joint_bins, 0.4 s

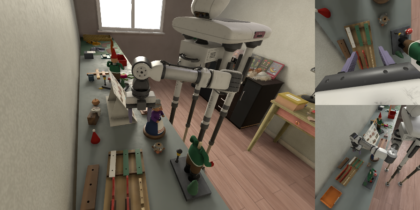R joints -73 107 80 102 -110 -96 -96, 692 153 300, -1 -1 -100, -90 44 0, 63. Torso joints 682. Base. Camera 985 577 716, -56 -62 -55, -78 62 9

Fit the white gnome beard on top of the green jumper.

178 130 136 125 130 139 90 168 128 128 128 128
